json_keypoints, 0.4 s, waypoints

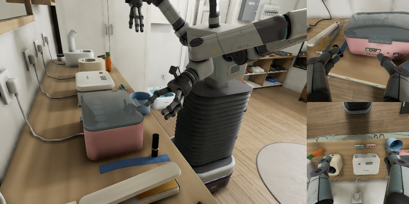R 564 -16 320, 0 0 -100, 0 100 0, 126, tips 0 -75 146, 12 74 147, -12 74 147. L 615 418 106, 82 23 -52, 18 -97 -14, 91, tips 0 55 145, 12 -53 147, -12 -53 147. Camera 843 894 392, -36 -82 -45, -92 38 6
{"right": {"points": [564.7, -15.3, 440.5, 564.3, -88.8, 320.8, 564.4, 57.3, 320.2], "thumb": [0.0, -74.9, 145.6], "index": [11.5, 73.6, 146.7], "middle": [-11.5, 73.6, 146.7]}, "left": {"points": [517.0, 390.8, 168.6, 625.7, 364.2, 98.3, 605.3, 472.1, 113.3], "thumb": [0.0, 55.5, 145.5], "index": [11.5, -52.5, 146.7], "middle": [-11.5, -52.5, 146.7]}}

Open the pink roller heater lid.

{"right": {"points": [563.7, -17.4, 440.8, 563.5, -90.6, 320.9, 563.6, 55.5, 320.7]}, "left": {"points": [516.2, 389.2, 169.6, 623.7, 372.6, 101.4, 606.3, 461.5, 113.5], "thumb": [0.0, 41.0, 145.4], "index": [11.5, -40.5, 146.7], "middle": [-11.5, -40.5, 146.7]}}
